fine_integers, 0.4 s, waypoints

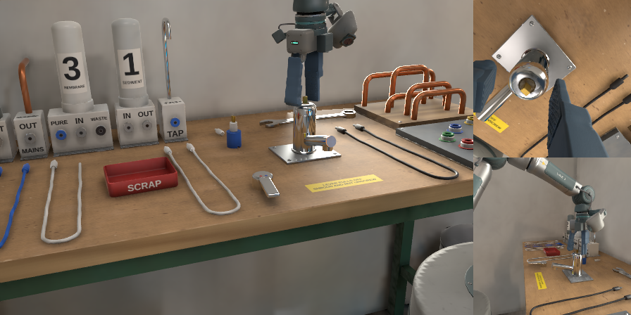R 554 138 127, 2 -5 -100, 63 -78 5, 62. Camera -399 479 360, 92 -16 -35, -19 -98 -3
55438,13779,12655,29139,10258,77,6154

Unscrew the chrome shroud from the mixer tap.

55148,14073,10930,29136,10269,90,6154
